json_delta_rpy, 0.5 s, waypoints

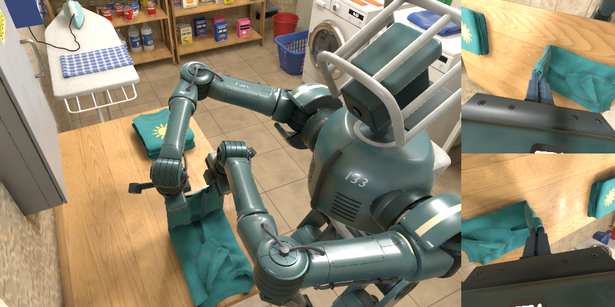R 441 -225 185, -10 -40 -91, -1 -92 40, 3. L 326 -227 185, 10 -41 -91, -1 91 -41, 3. Base. Camera 552 408 928, -30 -67 -68, -91 40 0

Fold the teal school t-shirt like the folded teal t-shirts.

{"right": {"position": {"x": 0.6, "y": -17.8, "z": 0.2}, "rotation": {"roll": -0.1, "pitch": 0.0, "yaw": 0.0}, "grip": 0.02}, "left": {"position": {"x": 0.3, "y": -17.6, "z": -0.1}, "rotation": {"roll": -0.2, "pitch": 0.0, "yaw": 0.0}, "grip": 0.00}, "base": {"forward": -0.7, "left": 17.6, "turn_left": 0.0}}
